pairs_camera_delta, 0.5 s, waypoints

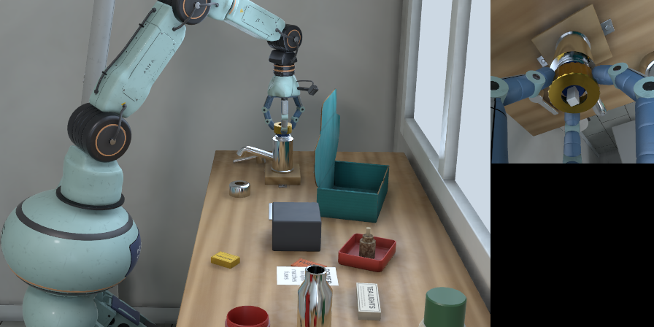R 107 -104 2192, 1 95 32, -86 17 -48, 43, tips 0 -28 145, 26 15 146, -26 15 146. Base. Camera 749, 0 -95 -32

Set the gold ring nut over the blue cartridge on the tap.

position x=-1 y=+14 z=+5 grip=-15 thumb thumb_x=+0 thumb_y=+30 thumb_z=-16 index index_x=-41 index_y=-23 index_z=-29 middle middle_x=+40 middle_y=-23 middle_z=-29 | base forward=+0 left=+1 turn_left=+0.0
